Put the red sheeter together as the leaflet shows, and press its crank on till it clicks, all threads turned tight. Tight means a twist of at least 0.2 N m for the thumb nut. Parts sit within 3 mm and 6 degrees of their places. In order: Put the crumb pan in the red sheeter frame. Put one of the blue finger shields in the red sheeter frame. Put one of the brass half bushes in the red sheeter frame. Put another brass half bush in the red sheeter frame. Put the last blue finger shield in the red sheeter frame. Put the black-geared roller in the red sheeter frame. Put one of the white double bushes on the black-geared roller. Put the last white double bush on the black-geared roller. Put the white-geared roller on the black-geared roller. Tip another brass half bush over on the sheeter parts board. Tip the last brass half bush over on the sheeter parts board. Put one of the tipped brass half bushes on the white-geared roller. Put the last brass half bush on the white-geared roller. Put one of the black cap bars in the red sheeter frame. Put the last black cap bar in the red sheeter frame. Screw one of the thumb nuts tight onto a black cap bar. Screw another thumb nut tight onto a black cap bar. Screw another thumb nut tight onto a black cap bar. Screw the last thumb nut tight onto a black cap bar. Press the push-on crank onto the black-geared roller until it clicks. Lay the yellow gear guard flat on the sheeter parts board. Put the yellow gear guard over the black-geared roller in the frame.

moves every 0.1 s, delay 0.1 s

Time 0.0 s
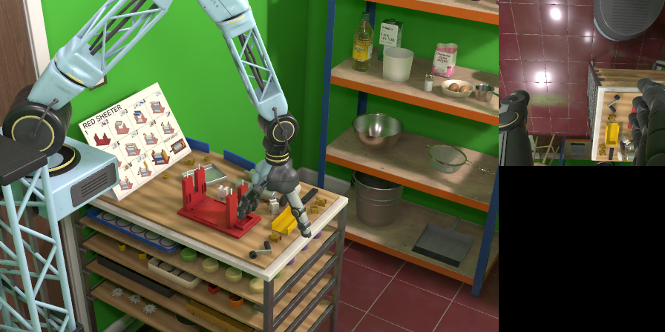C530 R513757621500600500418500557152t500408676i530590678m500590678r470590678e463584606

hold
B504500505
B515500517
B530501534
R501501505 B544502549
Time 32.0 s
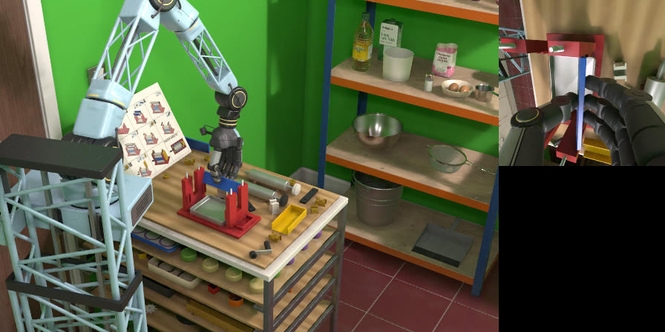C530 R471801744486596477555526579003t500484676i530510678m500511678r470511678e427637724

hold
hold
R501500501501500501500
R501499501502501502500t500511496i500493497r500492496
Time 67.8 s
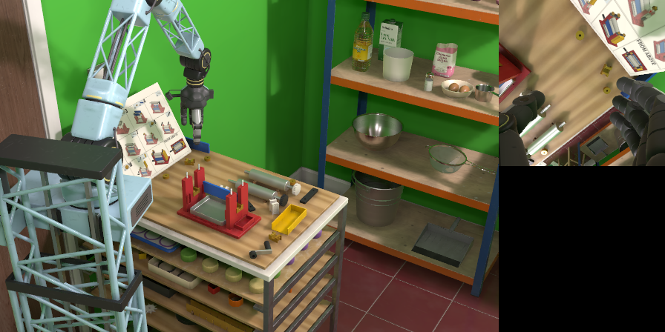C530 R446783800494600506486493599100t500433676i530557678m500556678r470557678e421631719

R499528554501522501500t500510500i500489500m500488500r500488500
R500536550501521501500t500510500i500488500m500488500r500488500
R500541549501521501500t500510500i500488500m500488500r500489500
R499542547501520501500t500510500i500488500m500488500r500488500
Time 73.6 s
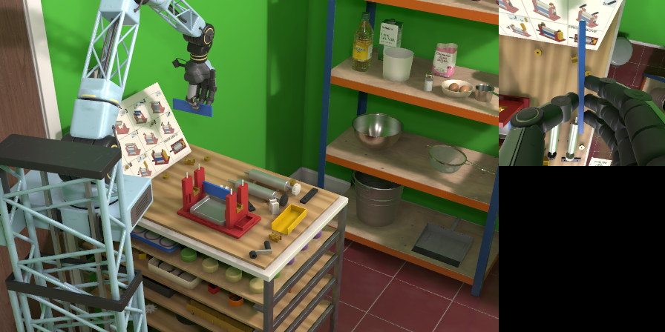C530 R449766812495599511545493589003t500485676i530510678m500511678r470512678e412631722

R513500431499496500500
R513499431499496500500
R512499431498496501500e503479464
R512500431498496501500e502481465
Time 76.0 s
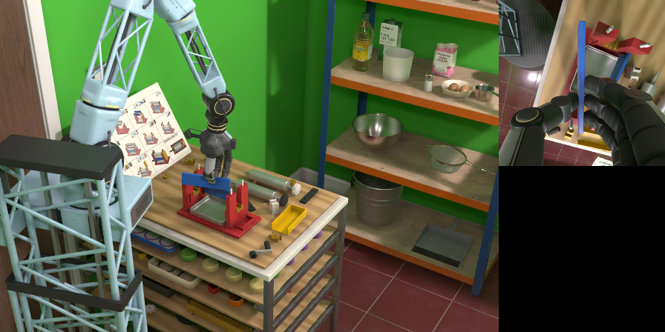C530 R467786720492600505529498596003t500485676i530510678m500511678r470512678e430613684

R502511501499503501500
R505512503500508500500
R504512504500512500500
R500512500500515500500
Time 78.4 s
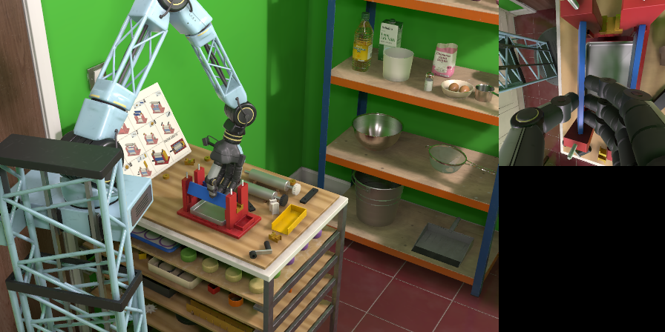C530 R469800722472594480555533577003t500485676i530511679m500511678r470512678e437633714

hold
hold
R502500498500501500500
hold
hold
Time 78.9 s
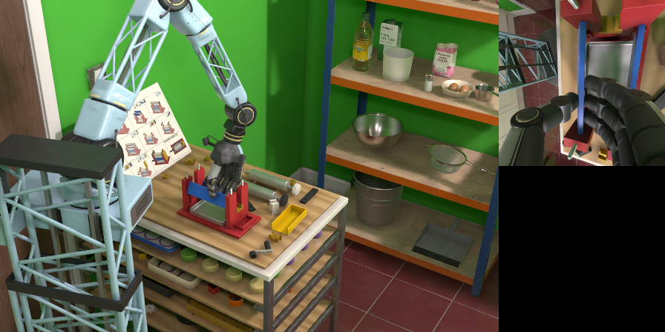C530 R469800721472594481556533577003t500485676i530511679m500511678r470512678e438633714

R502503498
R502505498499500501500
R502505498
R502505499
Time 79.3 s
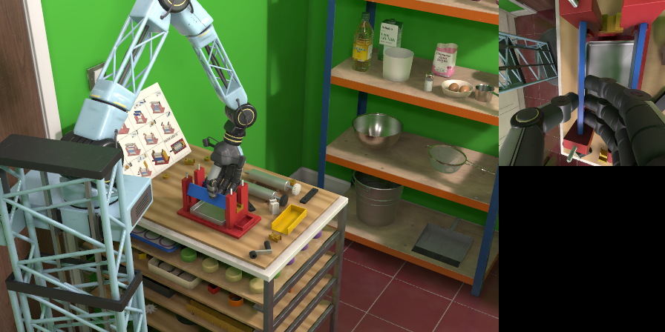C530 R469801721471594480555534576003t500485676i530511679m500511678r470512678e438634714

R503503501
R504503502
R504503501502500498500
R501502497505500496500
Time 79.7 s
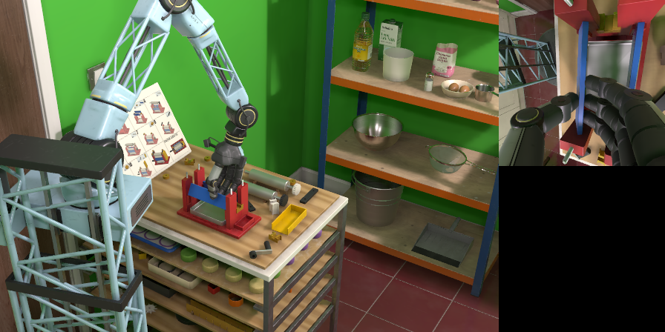C530 R469802722471593480555534576003t500485676i530511679m500511678r470511678e439635715

R498502494510500493500i500492496m500494497r500497498
R497503491513500491500
R495504489516500489500
R494505488516500489500e514482459
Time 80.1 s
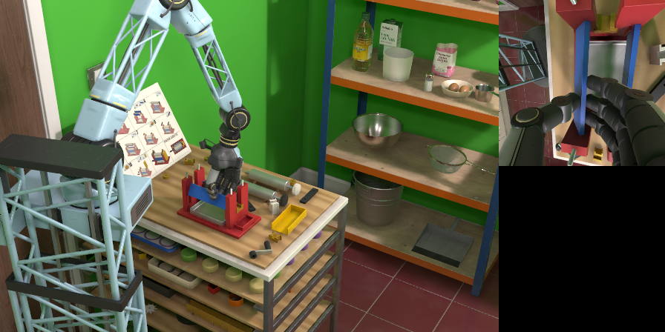C530 R469802721480598493558518580003t500486675i530513679m500513678r470512677e439630708

R494505490512500492500t500508497i500489496m500491497r500495499e515489467
R496506493507500495500e515496478
R498506497e512500488
R499505498
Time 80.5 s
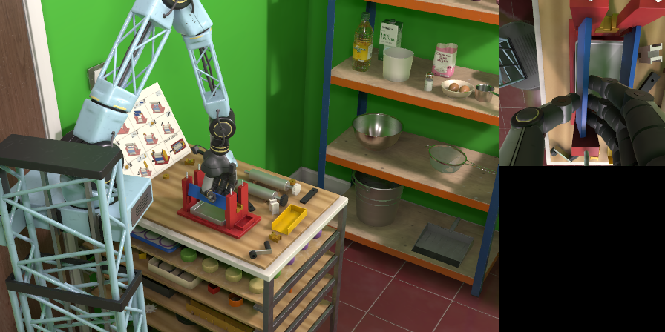C530 R467803719490599508559500581002t500487674i530513679m500513678r470513678e443624696

hold
hold
R500500499
R500496500499499501500
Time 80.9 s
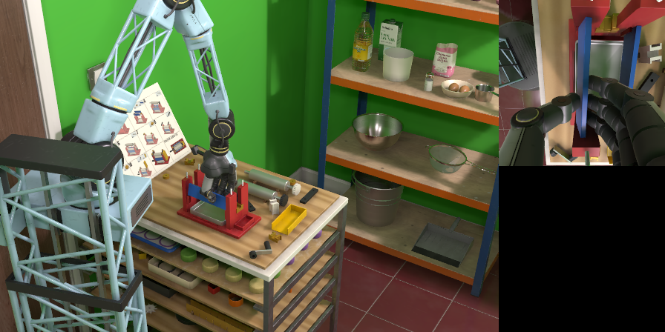C530 R467803719490599508559499581002t500487674i530513679m500513678r470513678e444624694

R501495504495498504500
R503495507491498508500i500492497m500492497r500493497e488508526
R502498507492498506500e493508522
R501499503496499503500e498504510
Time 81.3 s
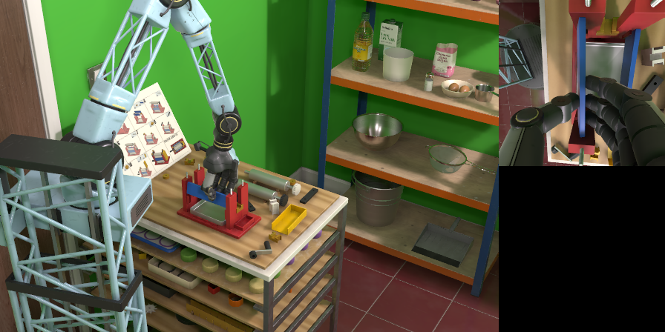C530 R468801720483599500557510582003t500486675i530511678m500512678r470513678e441625699

hold
hold
hold
hold
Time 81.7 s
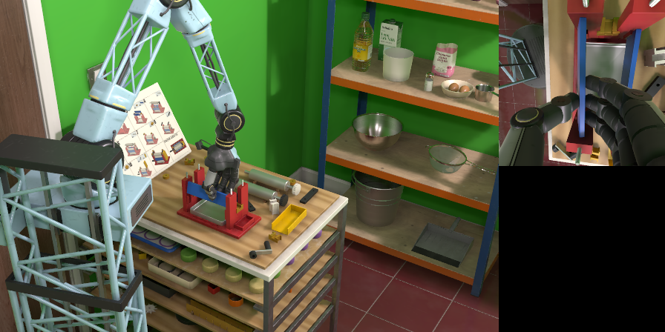C530 R468801720482598498556512582003t500485675i530511679m500512678r470513678e440626702

R500502502494502503500
R502503503488503506500
R503504503489502505500
hold
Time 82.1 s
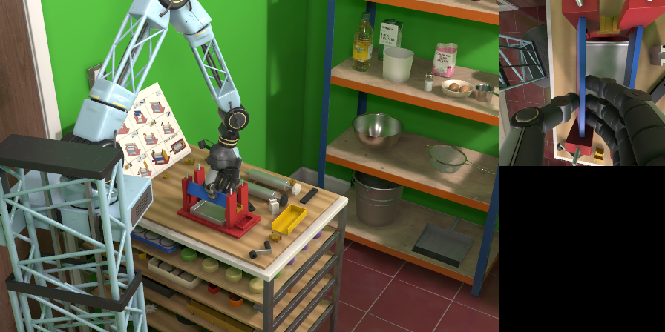C530 R468802721477597489557522579003t500485675i530511678m500512678r470513678e439629707

hold
hold
R499500502
hold
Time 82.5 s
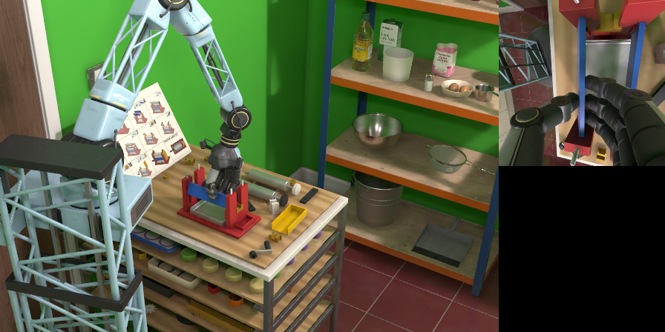C530 R468802721477596487557524578003t500485675i530510678m500512678r470513678e438631710

R500499501499501500500
hold
hold
hold
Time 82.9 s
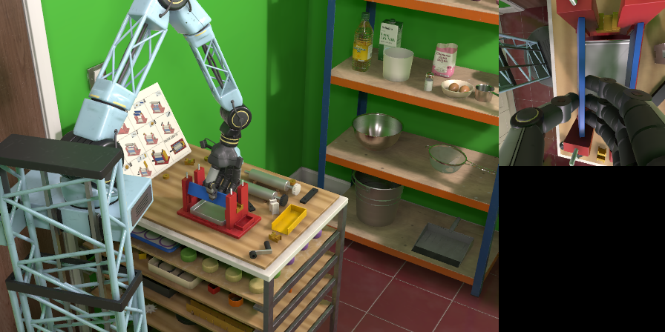C530 R468802721477596486558525577003t500485675i530510678m500512678r470513678e438631711

hold
hold
R500500499501499500500
hold
hold
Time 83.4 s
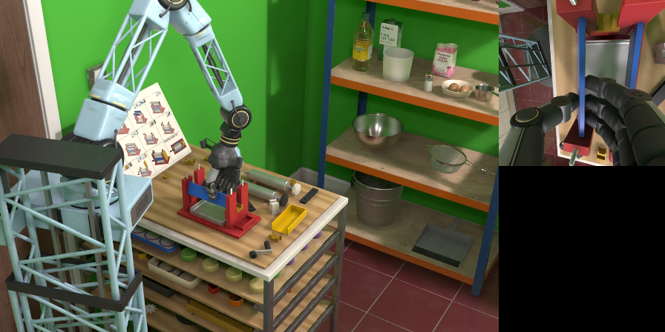C530 R468802721477596487558525578003t500485675i530510678m500512678r470513678e438631711

hold
R500502499499501501500
R500504498498501501500
R501506499
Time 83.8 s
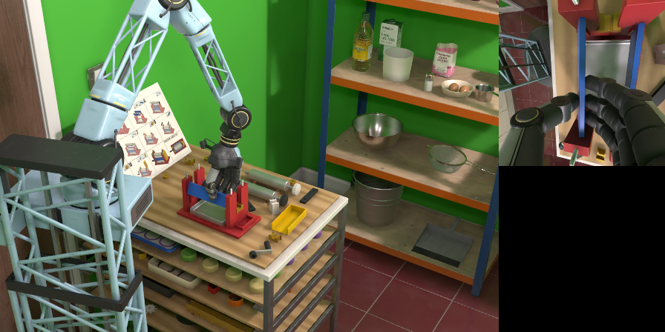C530 R468802721476596487558525578003t500485675i530510678m500512678r470513678e438631711

R501505501
R502504502500500501500
R502503503
R501503502502500499500
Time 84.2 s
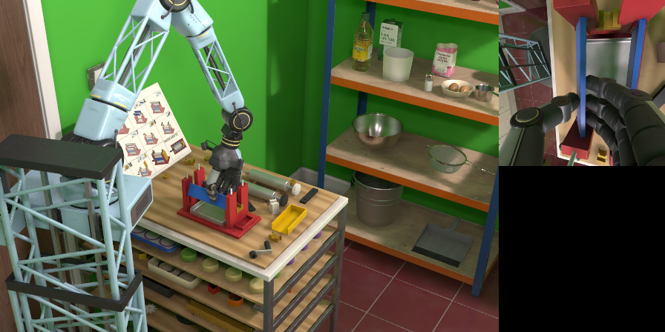C530 R469804721475596486558526577003t500485675i530510678m500512678r470513678e439633712

R499502500505500496500
R497502497510500493500
R496503494513500491500
R494504494513500491500t500508498i500491496e511485468
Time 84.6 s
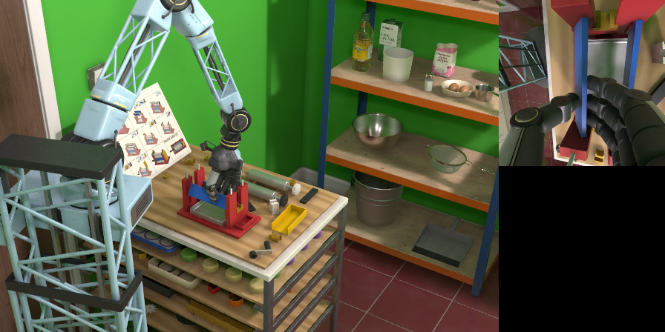C530 R469804721479597492559519579003t500486675i530511679m500512678r470512678e440631709

R494505494511500492500e514490470
R495506494510500493500e520493469
R497506494509500494500e525496467
R498505495507500496500i500494497m500494497e525499469
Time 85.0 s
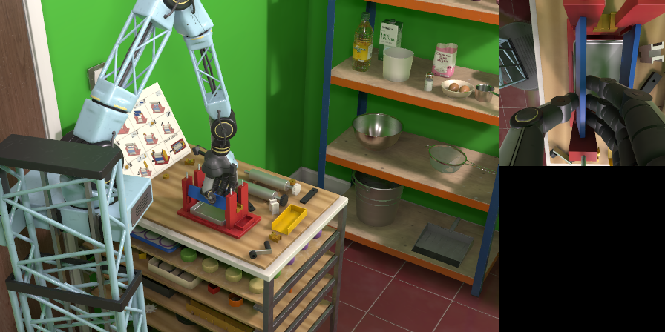C530 R467805719490599507560500580003t500485675i530510678m500511678r470512678e445626696

R499501497504500497500e518499476
hold
hold
hold
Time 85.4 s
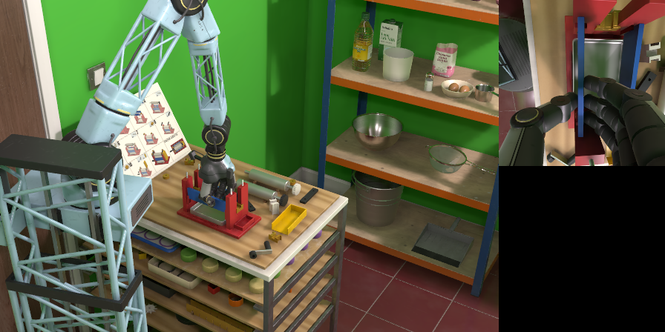C530 R467806718495599514559492580003t500484676i530510678m500511677r470512678e452625688

R501505500499500502500
R502509500499500504500
R502513501498499505500
R502512500498499505500
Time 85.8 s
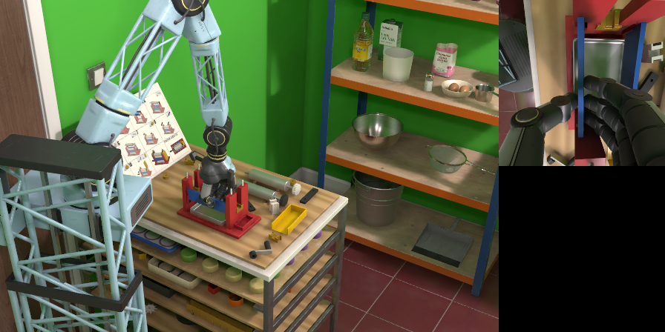C530 R467808718493599513560494580003t500484676i530510678m500511677r470512678e453627690

R501507500498500503500
hold
R501501499
Rt500511496i500495498
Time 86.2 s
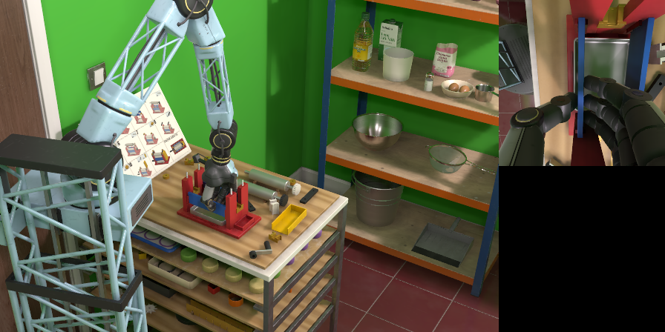C530 R468811719488599510559499580003t500484676i530510677m500511677r470512677e454630694

hold
Rt500505498i500497499m500497499r500497499
Rt500499500i500499500m500499500r500499500
Ri500501500m500501500r500501500
Rt500499500
Ri500501500m500501500r500502500
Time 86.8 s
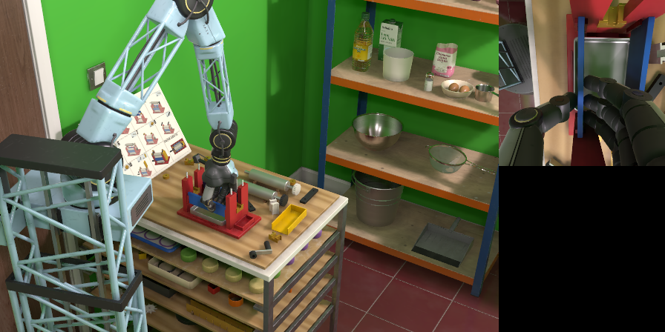C530 R468811718488599510559499580006t500482676i530511678m500512678r470512678e454630694

Rt500499500i500502500m500502500
Rt500495500i500505500m500506500r500506500
Rt500494499i500507500m500506500r500507500
Rt500497499i500506500r500508500
Rt500499500m500503501r500507501
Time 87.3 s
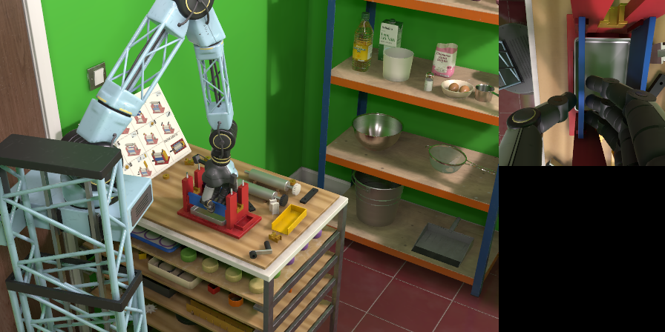C530 R468811718488599510559499580014t500479676i530515678m500516677r470516677e455630694

Ri500502500r500506500
Rr500504500
Rr500503501
hold
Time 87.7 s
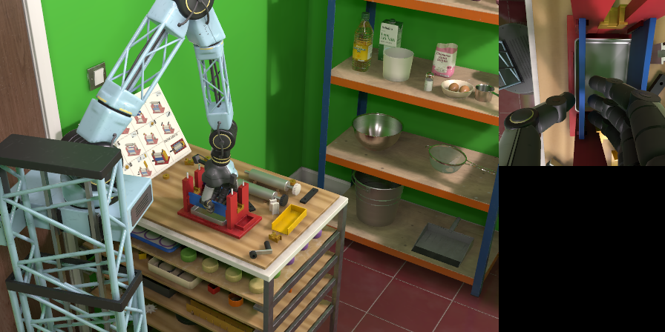C530 R468811718488599510559499580018t500478676i530519678m500519678r470522677e455630694

Rr500501501
R501498500t500498500i500503500m500502500r500501500
R500491500t500495500i500506500m500506500r500505500
R500483501t500491500i500509501m500509500r500509500
R500474503500500500500t500489500i500511501m500511500r500513500
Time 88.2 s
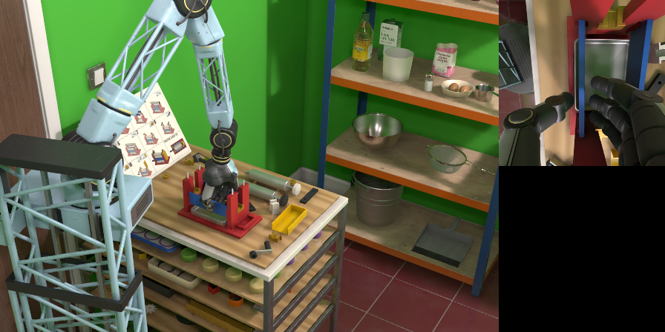C530 R468809718488599510559499581024t500475676i530523678m500522678r470526678e453629694

R502470507t500488500i500512500m500512500r500511499
R506472519499499499500t500490500i500510500m500510500
R510479531498499498500r500503500
R516489546498499497500
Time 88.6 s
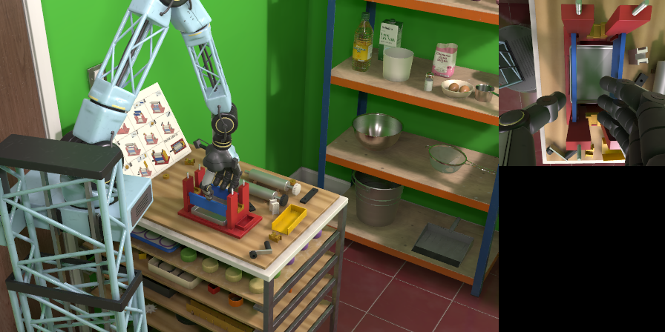C530 R469798723489599510559498581049t500463676i530535678m500535678r470538678e441622694

R521496554498499496500
R527502555497499496500r500499500
R532507551497499496500e492525542
R537516544498499496500
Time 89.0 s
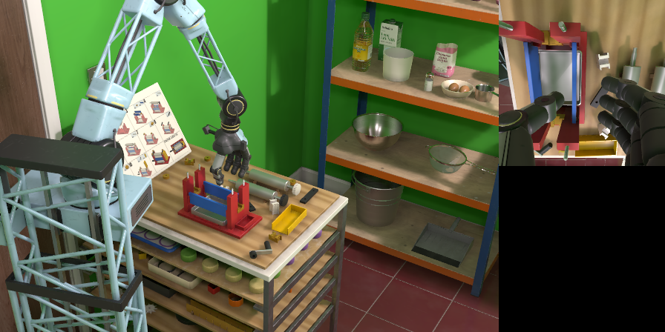C530 R478796744494600506558499582053t500461676i530537678m500537678r470538678e434626706

R540525537499499495500
R541533528499499496500
R539537522499499496500
R533534516499499497500
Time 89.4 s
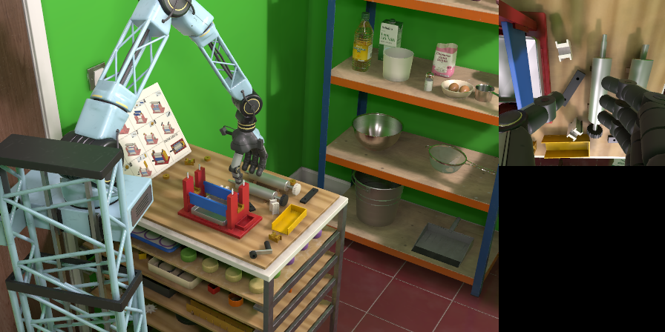C530 R494807758498600503556499583053t500461676i530537678m500537678r470538678e437640722

R525526512
R514514506500500498500
R506505501
R501500499501500499500
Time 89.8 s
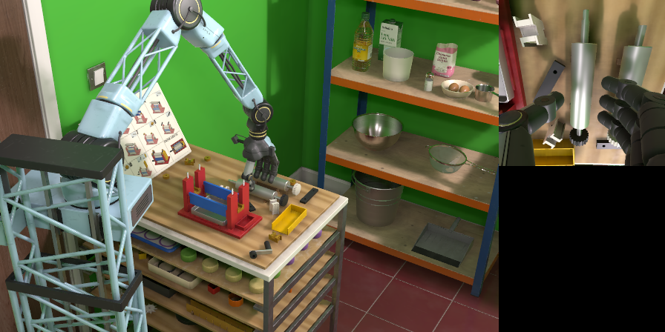C530 R502816763501600501556498583053t500461676i530537678m500537678r470538678e444652729

hold
hold
R500510500
R500519500
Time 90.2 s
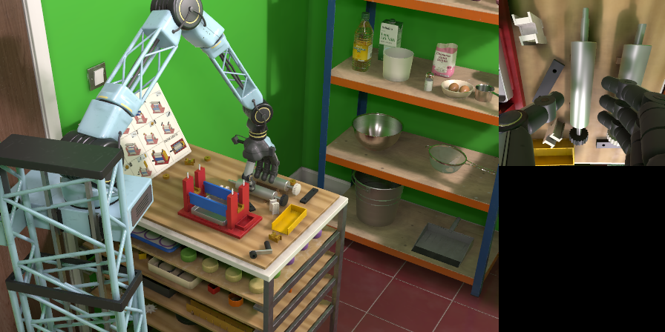C530 R503816763501600502556497583053t500461676i530537678m500537678r470538678e444652728

R500523499
R500518500
R499510500500501499500
hold
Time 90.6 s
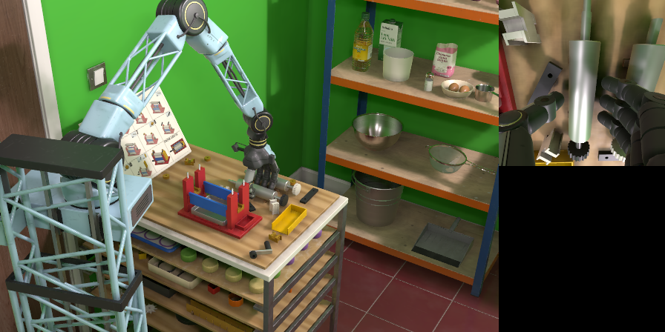C530 R503824763501600502556498583053t500461676i530537678m500537678r470538678e447657730

R500500500500500500500
hold
R500500499
Rt500504500i500496500m500496500r500496500
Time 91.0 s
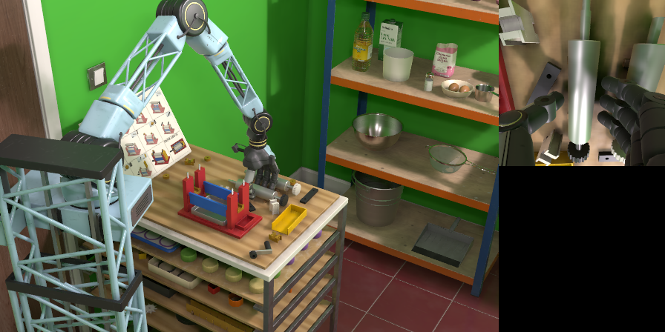C530 R503824763501600502556497583053t500461676i530537678m500537678r470538678e447657731

Rt500508500i500492500m500492500r500493500
Rt500511500i500489500m500489500r500490500
Rt500506500i500494500m500494500r500494500
Rt500506500i500494500m500494500r500495500
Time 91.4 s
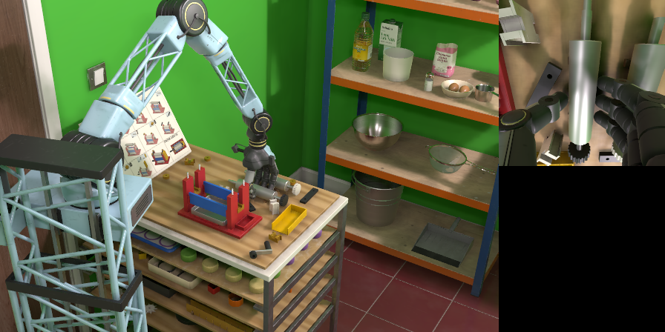C530 R503824762501600502556497583038t500468676i530529679m500529679r470530678e447657731

Rt500506498i500496499m500496499r500498499
Rt500516495i500491497m500491497r500493498
Rt500524491i500487496m500487496r500488497
hold
Rr500489497
Rt500522492
Rt500521492
hold
R500498500t500521493
R500492500
R500484500
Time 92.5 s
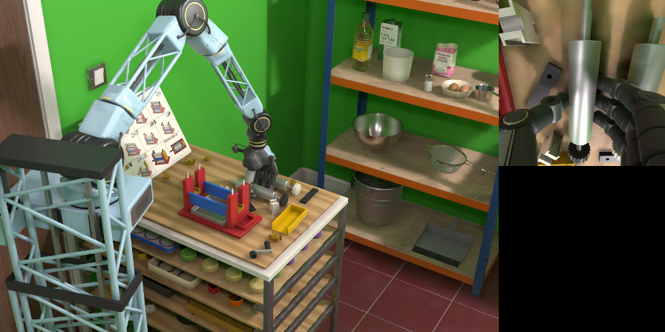C530 R503824762501600502556497583034t500471676i530528678m500528678r470528678e447657731

R500470500
R499456499e479474492
R498445499500500499500e473467488
R497439499
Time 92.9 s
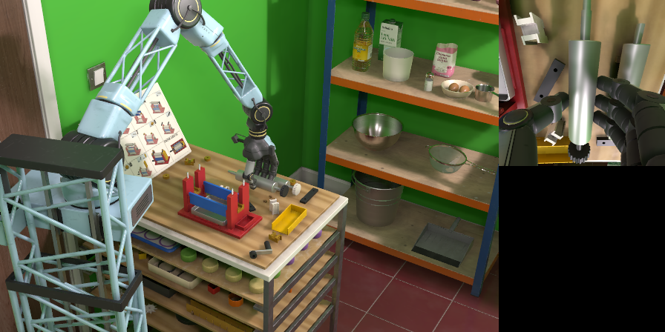C530 R503812762501600502556497583034t500470676i530528678m500528678r470528678e443651728

R497435498499500499500
R497433497
R492439493498499498500
R485448488497498497500
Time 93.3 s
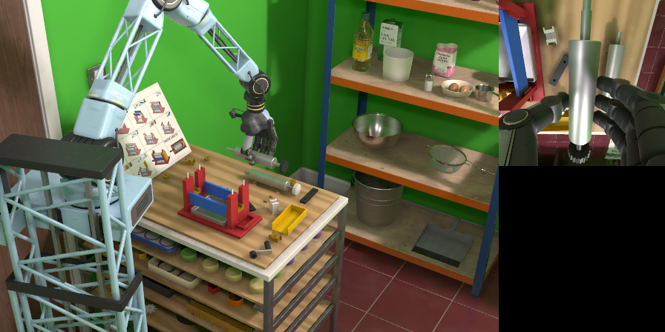C530 R501787761503600502556497583034t500470676i530528678m500528678r470528678e432636720

R474463479496497494500
R465477471494497491500
R456489464492496489500e458475478
R452497462492495488500e464477475
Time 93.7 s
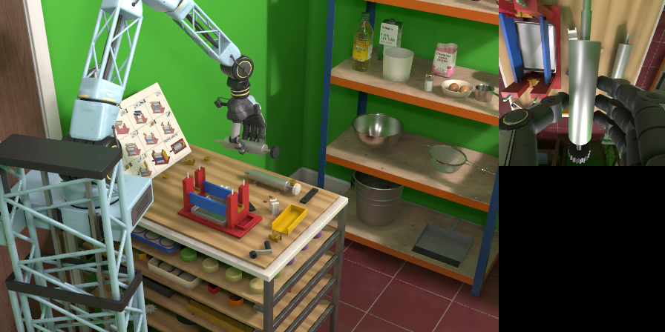C530 R491774752513599497552496585034t500470676i530528678m500528678r470528678e416623711

R454505462492495489500e469483480
R458511465493496490500e470491491
R467516475494497492500e476501504
R477518483495498494500
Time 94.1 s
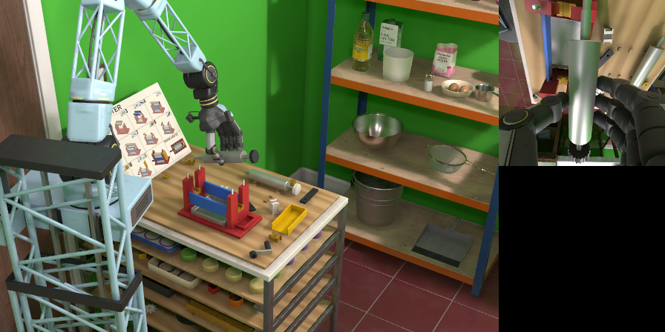C530 R474777737528595489546496589034t500470676i530528678m500528678r470528678e403616703

R488513491
hold
R500499499
R500498499500499500500
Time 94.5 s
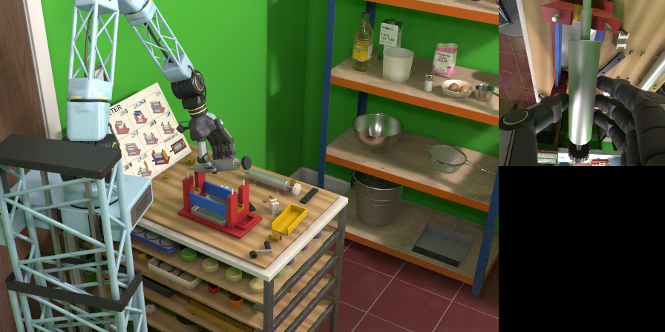C530 R470781734532594487545497589034t500470676i530528678m500528678r470528678e397618708

hold
hold
R499506499500501500500
R500512499
